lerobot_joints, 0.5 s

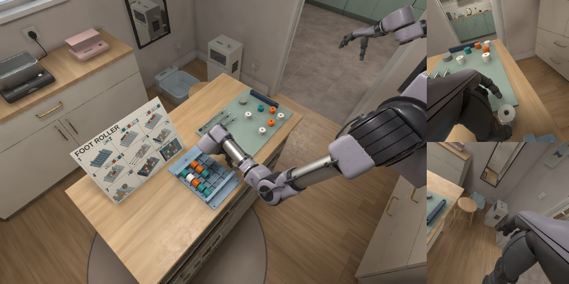R joints -30 114 127 40 -34 81, 487 -386 1201, 0 0 -100, 100 0 0, 96, tips 15 -12 123, 26 105 124, 5 106 125, -16 106 122, -40 102 103. L joints 12 21 78 60 -95 -59, 406 303 892, -35 -12 -93, -43 90 5, 34, tips 15 -13 124, 23 -80 126, 5 -44 74, -11 -40 66, -27 -38 59. Torso joints 781. Base. Camera -32 679 1837, 50 -29 -81, -50 -86 0
{"right_j1.pos": -30.3, "right_j2.pos": 113.9, "right_j3.pos": 126.6, "right_j4.pos": 39.8, "right_j5.pos": -33.5, "right_j6.pos": 80.9, "right_grip.pos": 100, "right_thumb_x.pos": 15.0, "right_thumb_y.pos": -12.0, "right_thumb_z.pos": 123.1, "right_index_x.pos": 25.9, "right_index_y.pos": 105.4, "right_index_z.pos": 124.4, "right_middle_x.pos": 5.0, "right_middle_y.pos": 106.3, "right_middle_z.pos": 125.3, "right_ring_x.pos": -16.1, "right_ring_y.pos": 106.2, "right_ring_z.pos": 121.7, "right_little_x.pos": -39.7, "right_little_y.pos": 102.0, "right_little_z.pos": 103.2, "left_j1.pos": 12.2, "left_j2.pos": 20.7, "left_j3.pos": 78.1, "left_j4.pos": 59.5, "left_j5.pos": -94.8, "left_j6.pos": -58.7, "left_grip.pos": 35, "left_thumb_x.pos": 14.9, "left_thumb_y.pos": -12.9, "left_thumb_z.pos": 124.5, "left_index_x.pos": 23.4, "left_index_y.pos": -79.6, "left_index_z.pos": 126.0, "left_middle_x.pos": 5.0, "left_middle_y.pos": -43.7, "left_middle_z.pos": 73.9, "left_ring_x.pos": -11.3, "left_ring_y.pos": -40.1, "left_ring_z.pos": 65.8, "left_little_x.pos": -27.1, "left_little_y.pos": -37.9, "left_little_z.pos": 59.4, "t1.pos": 781.1, "forward.pos": 0.0, "left.pos": 0.0, "turn_left.pos": 0.0}

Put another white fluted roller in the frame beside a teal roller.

{"right_j1.pos": -30.3, "right_j2.pos": 113.9, "right_j3.pos": 126.6, "right_j4.pos": 39.7, "right_j5.pos": -33.5, "right_j6.pos": 81.0, "right_grip.pos": 100, "right_thumb_x.pos": 15.0, "right_thumb_y.pos": -12.0, "right_thumb_z.pos": 123.1, "right_index_x.pos": 25.9, "right_index_y.pos": 105.4, "right_index_z.pos": 124.5, "right_middle_x.pos": 5.0, "right_middle_y.pos": 106.3, "right_middle_z.pos": 125.3, "right_ring_x.pos": -16.1, "right_ring_y.pos": 106.2, "right_ring_z.pos": 121.8, "right_little_x.pos": -39.7, "right_little_y.pos": 102.0, "right_little_z.pos": 103.2, "left_j1.pos": 12.5, "left_j2.pos": 19.7, "left_j3.pos": 74.6, "left_j4.pos": 58.3, "left_j5.pos": -93.0, "left_j6.pos": -61.4, "left_grip.pos": 35, "left_thumb_x.pos": 15.1, "left_thumb_y.pos": -12.7, "left_thumb_z.pos": 124.4, "left_index_x.pos": 23.5, "left_index_y.pos": -80.2, "left_index_z.pos": 125.9, "left_middle_x.pos": 5.0, "left_middle_y.pos": -43.7, "left_middle_z.pos": 74.1, "left_ring_x.pos": -11.5, "left_ring_y.pos": -40.1, "left_ring_z.pos": 65.0, "left_little_x.pos": -27.1, "left_little_y.pos": -37.9, "left_little_z.pos": 59.5, "t1.pos": 781.1, "forward.pos": 0.0, "left.pos": 0.1, "turn_left.pos": 0.0}
